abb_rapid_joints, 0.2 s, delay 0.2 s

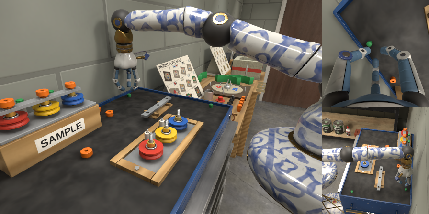R joints 9 67 46 33 -50 86 -106, 721 -6 56, 8 -13 -99, -49 86 -15, 27, tips 0 -22 147, 19 11 147, -19 11 146. Torso joints 574. Base. Camera 234 569 295, 45 -79 -41, -87 -50 1
MoveAbsJ [9.4,67.1,46.2,32.7,-50.0,86.4,-106.2], vmax, fine, tool0;
g_MoveTo 27.4;
Set_thumb [0.0,-21.7,146.5];
Set_index [18.7,10.6,146.7];
Set_middle [-18.9,11.2,146.4];
Set_torso [574.3];
Set_base [0.0,0.0,0.0];

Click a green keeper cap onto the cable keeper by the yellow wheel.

MoveAbsJ [8.1,68.3,45.7,29.3,-50.5,87.1,-107.4], vmax, fine, tool0;
Set_index [19.0,10.3,146.6];
Set_middle [-19.0,11.2,146.3];
Set_base [0.0,0.2,0.0];
